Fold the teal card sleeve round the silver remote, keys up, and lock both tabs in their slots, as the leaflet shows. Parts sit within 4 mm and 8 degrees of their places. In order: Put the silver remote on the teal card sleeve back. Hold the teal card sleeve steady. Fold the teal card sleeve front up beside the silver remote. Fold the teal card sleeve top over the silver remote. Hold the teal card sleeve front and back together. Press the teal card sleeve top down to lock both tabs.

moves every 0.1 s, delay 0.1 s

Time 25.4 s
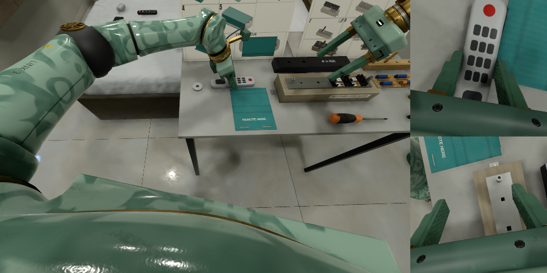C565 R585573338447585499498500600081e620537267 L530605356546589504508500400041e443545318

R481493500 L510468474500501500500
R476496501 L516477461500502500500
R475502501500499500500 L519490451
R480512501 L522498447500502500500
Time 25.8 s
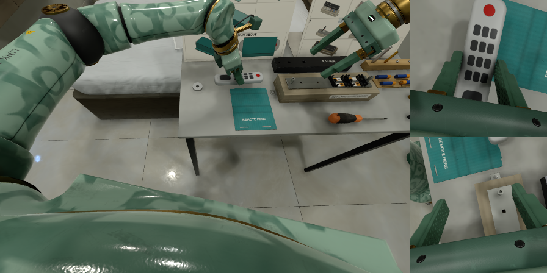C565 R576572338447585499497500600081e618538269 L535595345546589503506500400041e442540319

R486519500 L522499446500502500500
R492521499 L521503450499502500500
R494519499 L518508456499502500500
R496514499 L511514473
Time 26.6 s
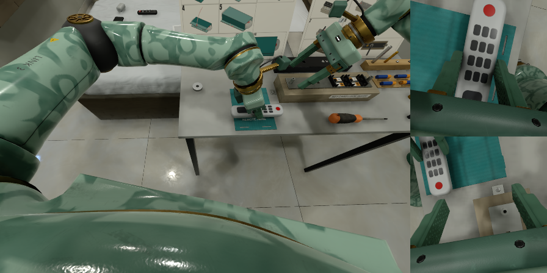C565 R570583339447585498497500600081e617544269 L546601319546589501503500400041e448544318

hold
hold
hold
R500498499
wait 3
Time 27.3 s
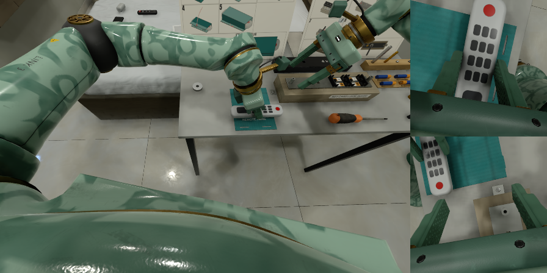C565 R570582339447585498497500600081e617543270 L545601319546589501503500400041e448544318

L501506495
L501512490
L501514491
L500512495
L500509498
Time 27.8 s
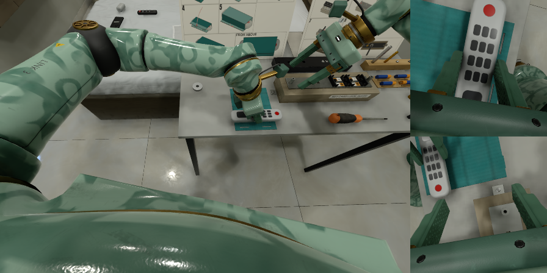C565 R570582339447585498497500600081e617543270 L546605316546589501503500400041e449547317

L500505499
hold
hold
L499501499500500500500
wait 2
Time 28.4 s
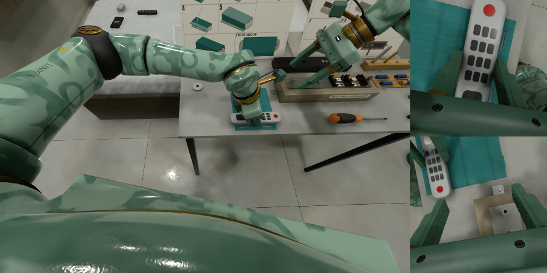C565 R570582339447585498497500600081e617543270 L546607316546589501503500400041e449548317

R492504500500500496500 L500501500500500500519
R485509501500500492500 L500499500
R476513503499500487500 L499491499
R472516504499499484500 L498483498500500499483
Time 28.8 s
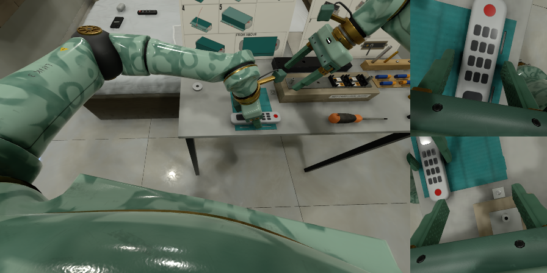C565 R565586339456590498497501600081e614543273 L546606316546589501503500400060e449548317

R469517504499499483500 L492482494500500494500
R469517504500499483500 L484486490501500489466
R468517503500499482500 L477492485501500485500
R469517503499499482500 L475496483500500483484
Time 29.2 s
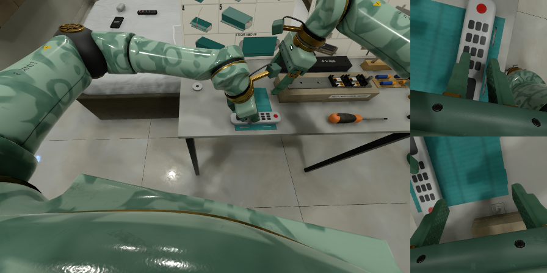C565 R552593341480598496495503600081e603541282 L540600312557582502503501400023e437549317

R470519504499499483500 L474499482500500483500
R474521504499499486500 L476501483500500484495
R484520502500500491500 L484506488500500489500
R494517500 L493511494500500495500
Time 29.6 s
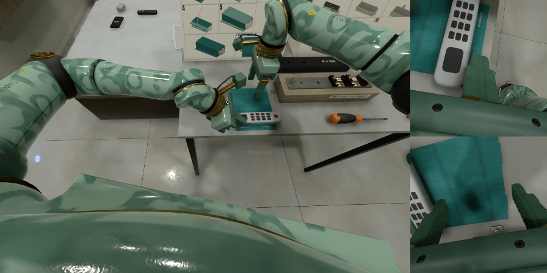C565 R542602342500600494495506600081e589541289 L531601306573568503504500400000e419559310

R500510499 L499508498
hold
hold
L500500499
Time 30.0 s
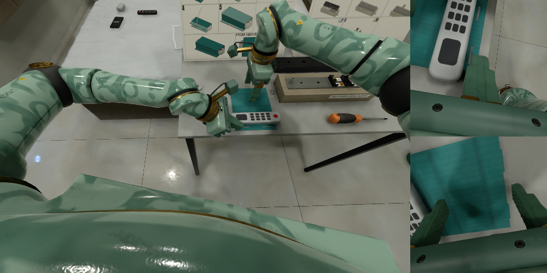C565 R542604342500600495496505600081e588543289 L531603306574567502503500400000e418561309

R500500500
R500503499 L501503501
R500507499 L501505502
R500509499 L501507502
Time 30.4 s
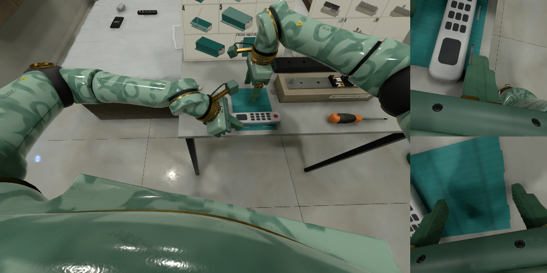C565 R542606342500600495496505600081e588543289 L531604306574567502503500400000e418561309

R500508499 L501507502
R500506499 L501507501
R501505499e499507499 L500508500
R501505499 L500509500
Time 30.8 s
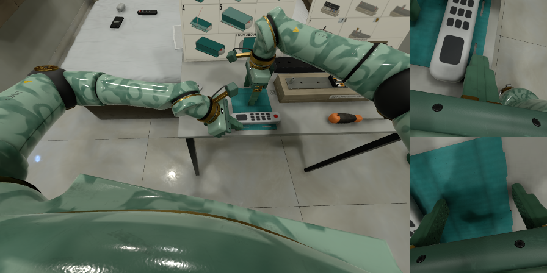C565 R542609342500600495496505600081e587546289 L531607307574567502503500400000e418563308

R500504499 L500509500
R500502500500499499500 L499508499500500500500
hold
L499508500
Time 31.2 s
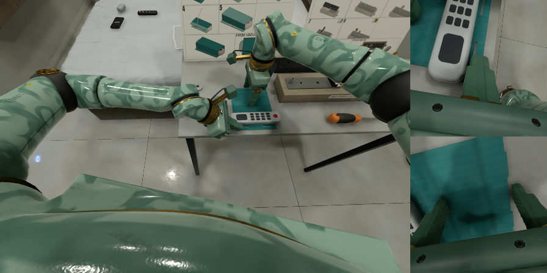C565 R542610343501600495495505600081e587547289 L531608307575566503503501400000e418564308

hold
L499509500
R500500498 L499511500
R500499496 L499513500
R500499495 L499514500
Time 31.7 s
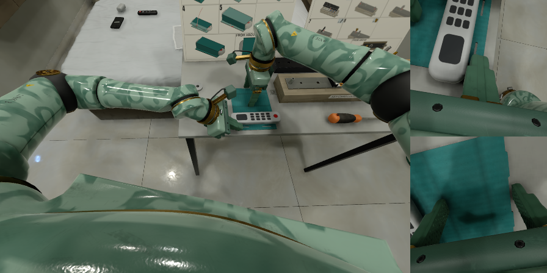C565 R542610342501600495495505600081e588547289 L532608307576565503503501400000e418565307

R500499497
R500498497 L498514499
R500496498
R500496500499500501497 L498514499
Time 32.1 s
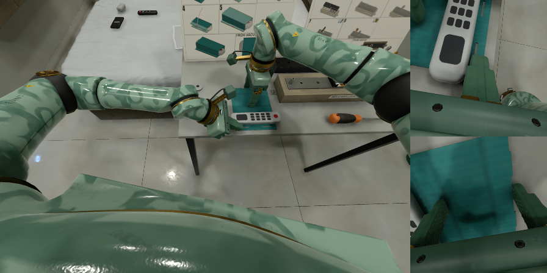C565 R542609341501600496495504600083e589546289 L532608307577564503503501400000e418565307

R499498502
R499501502
R500503501
R501503499
